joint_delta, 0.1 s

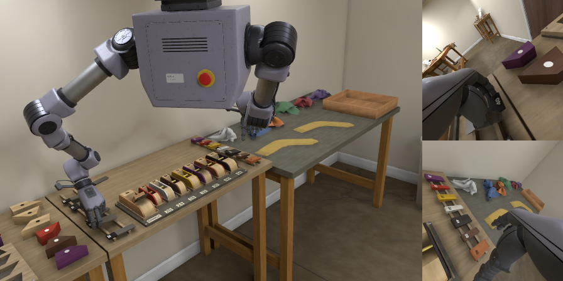R joints 31 -15 57 160 56 -163, 627 -9 1017, -6 4 -100, 99 -11 -6, 96, tips 15 -12 123, 26 105 124, 5 106 125, -16 106 122, -40 102 103. L joints -48 47 92 78 -69 -140, -13 460 892, -1 0 -100, 55 84 0, 33, tips 14 -23 124, 23 -71 125, 5 -71 125, -12 -41 57, -27 -39 53. Torso joints 787. Base. Camera -1018 -349 1698, 88 28 -39, 28 -96 -6

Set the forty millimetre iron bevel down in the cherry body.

R501500499500500500500t500500500 L428598592587570617485t509449473i498529489m500528487r500500500l500499498 B500500500
